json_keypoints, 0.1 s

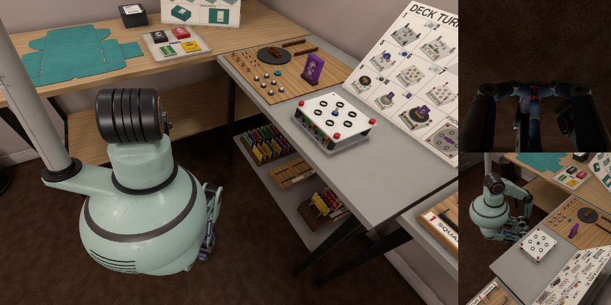R 148 135 97, -22 -9 -97, -13 -98 12, 15, tips 0 -14 133, 12 7 133, -16 9 133. Base. Camera -350 -283 1278, 63 13 -77, 22 -98 2
{"arm": {"points": [174.6, 145.8, 213.5, 150.5, 152.3, 94.8, 146.1, 117.9, 99.0], "thumb": [0.0, -14.4, 133.1], "index": [11.7, 6.8, 132.9], "middle": [-16.1, 9.2, 132.7]}, "base": [0.0, 0.0, 0.000]}

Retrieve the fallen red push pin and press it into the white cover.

{"arm": {"points": [174.5, 145.8, 213.5, 150.1, 149.3, 95.2, 146.4, 120.8, 98.6], "thumb": [0.0, -9.4, 133.1], "index": [6.7, 3.8, 132.9], "middle": [-16.7, 9.4, 133.0]}, "base": [-0.2, 0.0, 0.000]}
